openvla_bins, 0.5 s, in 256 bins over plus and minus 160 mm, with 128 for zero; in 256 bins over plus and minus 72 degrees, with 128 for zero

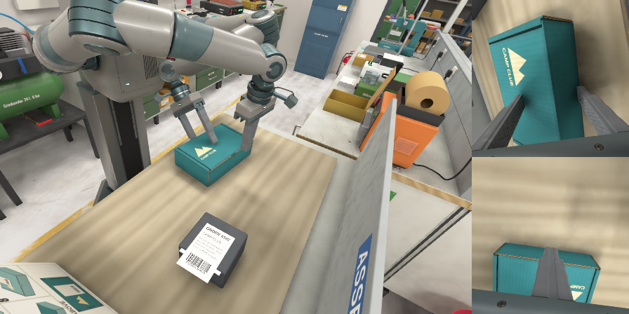R 30 -33 740, -17 72 67, -61 46 -65, 0. L -109 -52 856, 41 88 23, -68 13 72, 90. Base. Camera 584, 12 -76 -64

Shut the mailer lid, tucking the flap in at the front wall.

129 128 127 128 128 128 3 128 128 128 128 128 128 179 128 128 128
